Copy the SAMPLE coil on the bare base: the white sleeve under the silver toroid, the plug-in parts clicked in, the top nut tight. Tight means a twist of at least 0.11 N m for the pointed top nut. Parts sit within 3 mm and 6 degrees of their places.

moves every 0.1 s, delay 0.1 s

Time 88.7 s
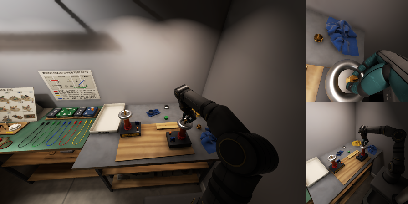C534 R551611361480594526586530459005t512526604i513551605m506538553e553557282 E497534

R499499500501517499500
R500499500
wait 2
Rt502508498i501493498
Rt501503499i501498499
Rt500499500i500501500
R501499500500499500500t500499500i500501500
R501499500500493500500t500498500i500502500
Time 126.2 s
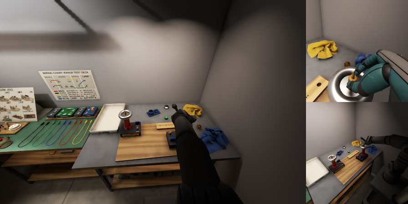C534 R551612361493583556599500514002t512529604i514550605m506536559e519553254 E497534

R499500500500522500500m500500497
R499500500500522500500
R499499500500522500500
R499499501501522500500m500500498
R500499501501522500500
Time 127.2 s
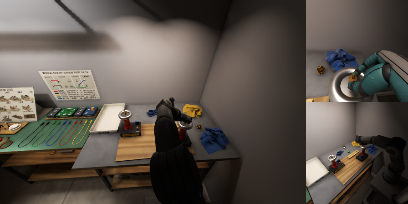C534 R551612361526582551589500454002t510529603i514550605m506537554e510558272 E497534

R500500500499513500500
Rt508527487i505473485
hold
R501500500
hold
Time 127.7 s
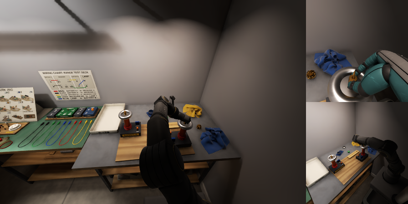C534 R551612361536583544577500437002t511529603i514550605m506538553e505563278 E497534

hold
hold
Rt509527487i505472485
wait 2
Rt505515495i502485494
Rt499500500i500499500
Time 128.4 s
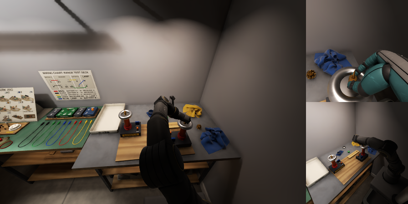C534 R551612361536583544578500437002t511529603i514550605m506538553e505563278 E497534

Rt500499500i500501500
Rt500499500i500501500
Rt500499500i500502500
Rt500498500i500502500
Rt501493500i500506500m500499503
Rt502492500i499505500m500499506
Rt502495501m500498506
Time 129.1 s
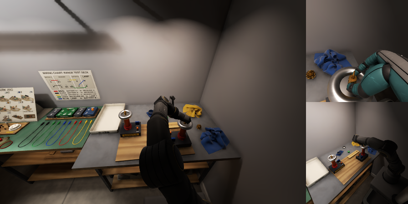C534 R551612361536583544577500437008t510525604i514554605m506538553e505563278 E497534

Rm500500505
Rm500500504
hold
Rt500501500
hold
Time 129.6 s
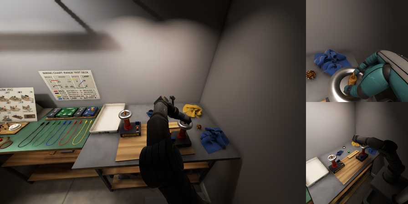C534 R551612361536583544577500437015t512520605i513559605m505536562e505563278 E497534

Rm499501501
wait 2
R501500500500495500500e507494493
R501500500500490500500
R502499499500482500500
R503499499500477500500
R504499499500473500500
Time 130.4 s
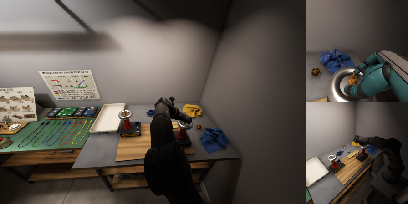C534 R551611361530582548585500448015t512520605i513559605m505537562e508560275 E497534

R503500499500472500500
R503501500500471500500
R503502500500472500500
R502502501500480500500
hold
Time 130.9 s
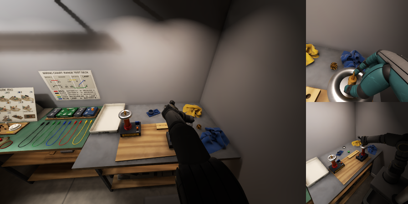C534 R551612361510582556599500483015t512520605i513559605m505537562e521553262 E497534

hold
hold
hold
Rt500506500i500495500
R500500500
Rt500506500i500494500
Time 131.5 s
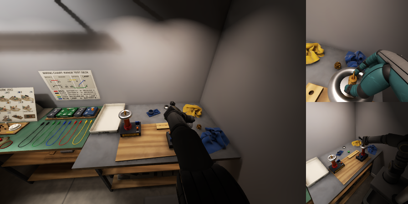C534 R551612361505582557600500492014t512521605i513558606m505537562e521553259 E497534

Rt500505500i500494500
R501500500t500505500i500494500
Rt500502499i500498499
Rt501513495i502488495m500500499
R501500501500501500500t502523490i504478490m500500497
R500500501499505501500t503527487i505474487
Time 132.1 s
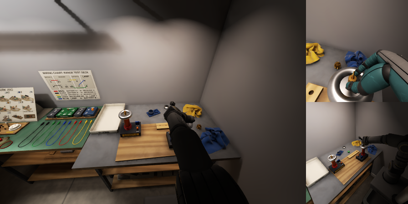C534 R551612361505582557600500492005t512526605i513552606m505537562e521553259 E497534

R500499500499511501500t503529486i505472485e506499512
R500499500500516500500t504529486i505472485m500500497e502500517
R500498500500520500500e489504520
R499498500500522500500
R499499500500522500500t506528486m500500497
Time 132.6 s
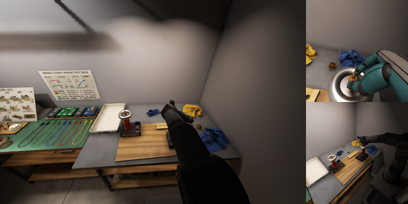C534 R551612361512583555598500479002t511529604i514550605m505537559e521553264 E497534

R499500500500522500500t507527487i505474486
R499500500500522500500
R499500500499521500500t508525489i505475488m500500498
R499500500499519500500
R500500500499513500500
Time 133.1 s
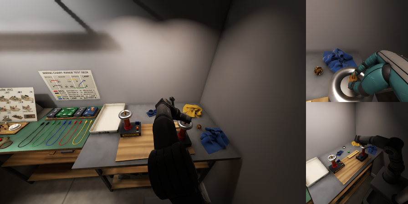C534 R551612361530583548584500446002t509529603i514551605m505537555e509559274 E497534

Rt509523490i505476488m500501498
hold
R501500499500501500500t509522490i505477489
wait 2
Rt509524489i505476488
hold
Rt509526488i505475487
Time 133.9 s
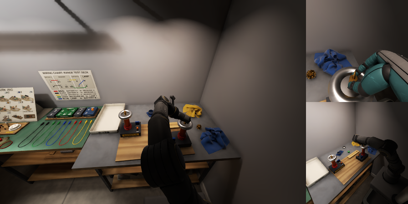C534 R551612361535583544577500437003t510529603i513551605m505538552e506563278 E497534

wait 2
Rt505514496i502486495
Rt499500500i499500500
Rt500499500i499501500
Rt500499500i499502500
Rt501499500i500502500
Rt500498500i500502500
Rt501494500i500506500m500498503
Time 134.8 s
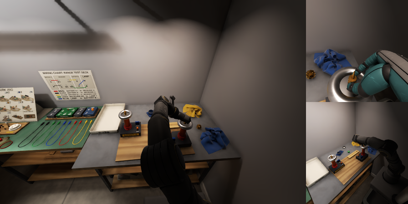C534 R551612361535583543577500437007t510526604i513553606m505538552e506563278 E497534

Rt502493500i500505500m500499503
Rt502495501m500499506
Ri499501500m500500505
Rt501500500m500500505
Rm500500502
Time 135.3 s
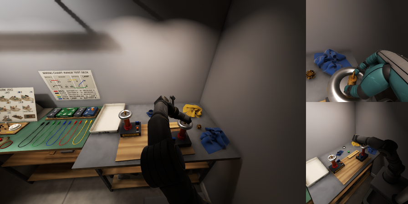C534 R551612361536583543577500437016t512519605i513559606m505537558e506563278 E497534

Rm500500502
Rm500500502
hold
Rm500500502
hold
R501500500500499500500
R501500500500495500500e507494494
R501500500500490500500
R502499499500483500500
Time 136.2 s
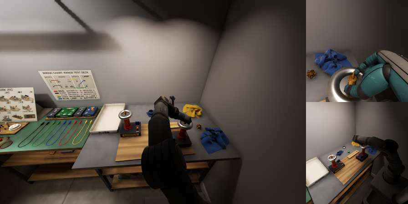C534 R551612361534583544579500439015t513520604i512559606m505536562e506562278 E497534

R503499499500477500500
R503499499500473501500e539478470
R503499499500472501500
R503502500500472500500e538485472
R503504501500473500500
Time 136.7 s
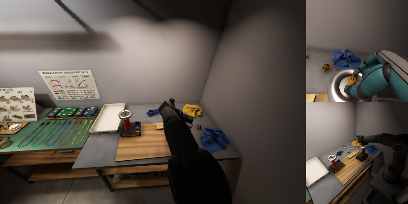C534 R551611361516583554595501470015t513520604i512559606m505536562e519554267 E497534

R501502501500480500500
hold
hold
hold
hold
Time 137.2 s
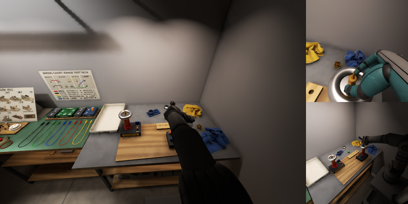C534 R551612361504583556600500492015t513520604i512559606m505536562e522553259 E497534

R501500500t500504501i500494500
hold
Rt500504500i501493500
Rt500506500i501493500
Rt500506500
R501500501t500505500i500498500
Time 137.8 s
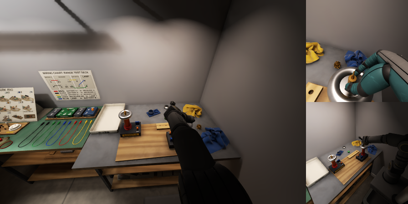C534 R551612361504583556600500491007t513525605i513552606m505536562e522553259 E497534

Rt500506498i501492497
R501500501500501500500t501516494i503482493m500500498
R501500501500505500500t502521492i504477490m500500497
R500500501500510500500t502519492i504480491
R499499501500516500500t502521492i503479491m500500497e510499518
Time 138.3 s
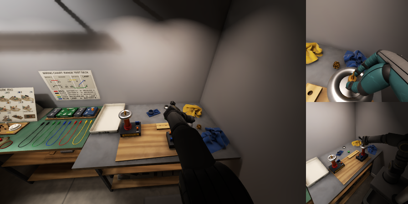C534 R551612361506583556599500490003t513527605i514550606m505537561e522553260 E497534

R499499501500520500500t503520492i504479491m500500497e497503521
R499499500500522500500t504521492i504478491
R499499501500522500500i503478490m500500497
R499500501500522500500
R499500501500522500500t506519493i503480491m500500497
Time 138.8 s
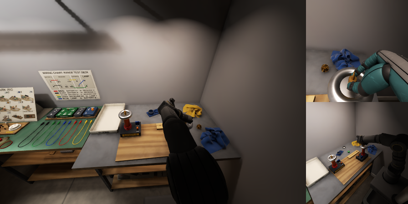C534 R551611361522582552592500460003t510527604i514549606m505537556e518554268 E497534

R499500500500521500500t506515495i502484493
R499500500499518500500t507509498i501490497m500500498e482515522
R499501500499512500500m500501498
Rt508510497i502489496
Rt507511497i502487495
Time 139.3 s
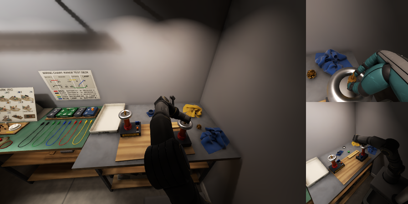C534 R551611361535583544578500438004t510527604i513550606m505537553e508561277 E497534

R501500501500501500500t506512497i502486495
Rt506515495i502483493
Rt507519493i504480491
Ri504480492
hold
Rt507520493i504479491
hold
Rt508518493i504480491
Rt507517494i503481492
hold
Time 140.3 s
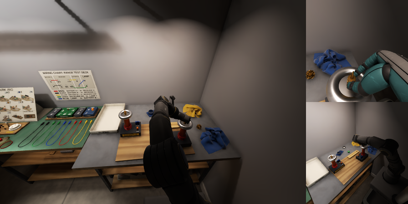C534 R551611361536583543577500437003t511528604i513550606m505538553e507562278 E497534

Rt508516494i503482493
R502500502i500481492
R501500501
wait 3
Rt507515495
R503499502t503507498i498489496
R503499503t499500500i500501500
Rt500499500
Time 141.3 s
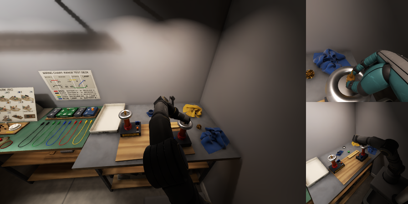C534 R550612360536583543577500436003t513528604i518550606m505538553e507562278 E497534

Rt501499500i501502500
Rt502498500i501502500
Rt501497500i500504500
Rt500492500i498508500m500499504
Rt500494500i497506499m500500505
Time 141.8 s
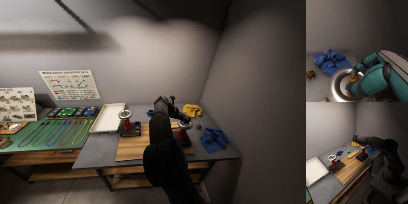C534 R551612361536583543577500437008t513525604i518553606m505538553e507562278 E497534

Rt500497500m500500505
Ri497501499m500500505
Ri497500500m500500504
Rm500499504
hold
